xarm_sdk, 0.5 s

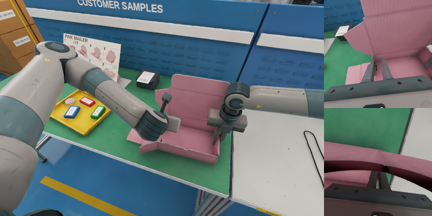R 544 -120 40, 0 0 -100, -3 -100 0, 8. L 570 99 105, 73 -5 -68, -7 -100 0, 22. Base. Head 14 45. Camera 134 21 612, 68 17 -71, 24 -97 0
right.set_servo_cartesian([543.5, -119.9, 39.7, 179.8, -0.1, -2.0])
right.set_gripper_position(54)
left.set_servo_cartesian([570.3, 98.7, 104.6, 179.8, -47.2, -3.7])
left.set_gripper_position(144)
base.move(0.0, 0.0, 0.0)
head.move(14.1, 45.1)

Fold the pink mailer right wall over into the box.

right.set_servo_cartesian([543.9, -121.0, 39.2, 180.1, -0.2, -2.0])
right.set_gripper_position(28)
left.set_servo_cartesian([518.5, -23.1, 121.0, 176.4, -43.3, -4.3])
left.set_gripper_position(0)
base.move(0.0, -0.1, 0.0)
